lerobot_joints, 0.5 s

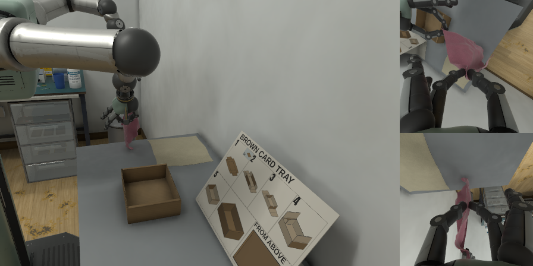R joints 97 42 -112 131 -40 -10 -3, 399 -13 200, 9 53 -85, -99 11 -4, 0, tips 0 -7 147, 23 78 145, 0 10 148, -23 87 141. L joints 111 63 -104 130 -61 17 91, 431 159 303, 5 -44 -90, -32 85 -43, 0, tips 0 10 146, 23 -89 140, 0 -8 148, -23 -78 145. Torso joints 792. Base. Camera 228 -1029 670, 39 80 -45, 91 -40 8
{"right_j1.pos": 96.8, "right_j2.pos": 41.7, "right_j3.pos": -112.5, "right_j4.pos": 131.0, "right_j5.pos": -40.4, "right_j6.pos": -10.2, "right_j7.pos": -2.7, "right_grip.pos": 0, "right_thumb_x.pos": 0.0, "right_thumb_y.pos": -7.5, "right_thumb_z.pos": 147.0, "right_index_x.pos": 23.0, "right_index_y.pos": 77.9, "right_index_z.pos": 145.0, "right_middle_x.pos": 0.0, "right_middle_y.pos": 9.7, "right_middle_z.pos": 148.2, "right_ring_x.pos": -23.0, "right_ring_y.pos": 86.7, "right_ring_z.pos": 141.4, "left_j1.pos": 111.4, "left_j2.pos": 62.6, "left_j3.pos": -104.3, "left_j4.pos": 129.7, "left_j5.pos": -61.5, "left_j6.pos": 17.2, "left_j7.pos": 91.5, "left_grip.pos": 0, "left_thumb_x.pos": 0.0, "left_thumb_y.pos": 10.0, "left_thumb_z.pos": 146.1, "left_index_x.pos": 23.0, "left_index_y.pos": -88.6, "left_index_z.pos": 140.4, "left_middle_x.pos": 0.0, "left_middle_y.pos": -7.6, "left_middle_z.pos": 148.4, "left_ring_x.pos": -23.0, "left_ring_y.pos": -77.8, "left_ring_z.pos": 145.0, "t1.pos": 792.5, "forward.pos": 0.0, "left.pos": 0.0, "turn_left.pos": 0.0}

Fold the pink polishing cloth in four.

{"right_j1.pos": 106.1, "right_j2.pos": 32.5, "right_j3.pos": -109.7, "right_j4.pos": 126.2, "right_j5.pos": -54.2, "right_j6.pos": 0.6, "right_j7.pos": 5.9, "right_grip.pos": 0, "right_thumb_x.pos": 0.0, "right_thumb_y.pos": 5.2, "right_thumb_z.pos": 141.2, "right_index_x.pos": 23.0, "right_index_y.pos": 78.6, "right_index_z.pos": 144.5, "right_middle_x.pos": 0.0, "right_middle_y.pos": -7.1, "right_middle_z.pos": 141.4, "right_ring_x.pos": -23.0, "right_ring_y.pos": 87.0, "right_ring_z.pos": 141.2, "left_j1.pos": 109.2, "left_j2.pos": 64.7, "left_j3.pos": -103.2, "left_j4.pos": 130.6, "left_j5.pos": -62.0, "left_j6.pos": 13.1, "left_j7.pos": 110.1, "left_grip.pos": 0, "left_thumb_x.pos": 0.0, "left_thumb_y.pos": -1.5, "left_thumb_z.pos": 141.5, "left_index_x.pos": 23.0, "left_index_y.pos": -89.2, "left_index_z.pos": 139.8, "left_middle_x.pos": 0.0, "left_middle_y.pos": 9.4, "left_middle_z.pos": 140.6, "left_ring_x.pos": -23.0, "left_ring_y.pos": -77.9, "left_ring_z.pos": 144.9, "t1.pos": 792.3, "forward.pos": 0.0, "left.pos": 0.0, "turn_left.pos": 0.0}
